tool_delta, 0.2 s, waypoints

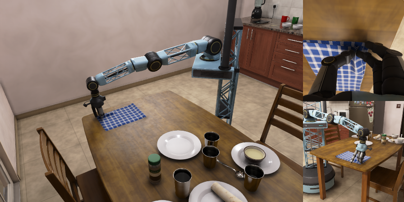R -431 942 1447, 6 100 3, -49 0 87, 0, tips 0 -7 173, 30 40 177, 0 17 175, -30 125 157. Camera 968, -2 50 87, 100 5 0

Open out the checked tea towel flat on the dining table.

R495498485501501500499t500502499i500500501m500486496r500500499
